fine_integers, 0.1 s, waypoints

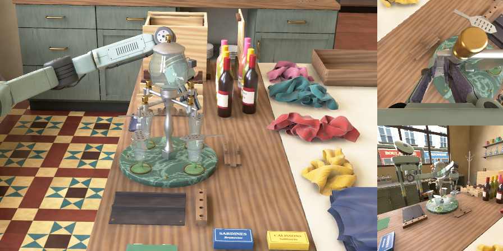R 839 267 166, 41 -41 -82, -71 -71 0, 17. Base. Camera 832 -1401 858, 0 91 -42, 100 1 2
83929,26655,16569,25806,-10683,8158,1694,0,0,0

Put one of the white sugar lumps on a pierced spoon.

83968,26684,16669,25822,-10770,8127,2172,-27,-29,0
